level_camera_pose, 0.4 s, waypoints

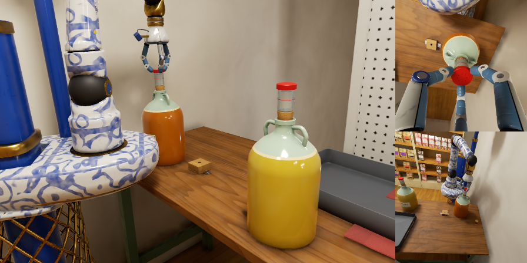R -150 93 1112, -2 100 0, -39 -1 92, 37, tips 0 -24 146, 23 14 146, -24 14 145. Base. Camera 1208, -1 30 95, 100 5 0
R462523528498600500461499592037t500500500i500500500m500500500 B500500500

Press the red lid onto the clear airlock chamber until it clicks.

R462526528498600500461499592022t500510496i487492495m513493495
